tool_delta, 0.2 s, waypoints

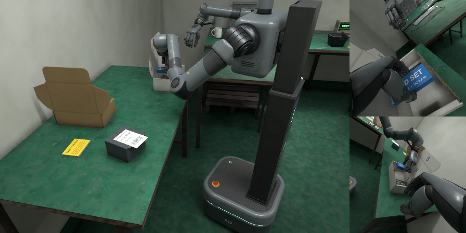R 114 482 1660, -11 99 -13, -67 -17 -73, 31, tips 17 23 123, 26 70 125, 6 71 125, -15 71 121. L -50 550 1404, 0 100 2, -18 2 -98, 47, tips 17 -13 124, 26 -76 124, 6 -76 125, -14 -42 56. Base. Camera 662, -1 54 84, 100 2 0

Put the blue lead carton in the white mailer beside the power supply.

R500500500500500500499t500500500i500500500m500499500r500500500 L499498522500500500485t500490499i500506499m500506499r500501500
